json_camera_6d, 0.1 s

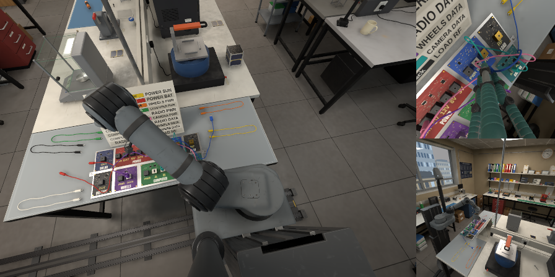R -220 19 818, 44 32 84, 87 -37 -32, 21. Base. Camera 1706, 0 -46 -89
{"arm": {"position": [-0.220, 0.019, 0.818], "rotation": [-0.210, -0.870, 0.447, 0.871, -0.374, -0.319], "gripper": 0.021}, "base": [0.000, 0.000, 0.000]}

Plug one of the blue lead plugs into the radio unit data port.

{"arm": {"position": [-0.222, 0.043, 0.821], "rotation": [-0.210, -0.873, 0.440, 0.871, -0.371, -0.321], "gripper": 0.016}, "base": [0.000, 0.000, 0.000]}
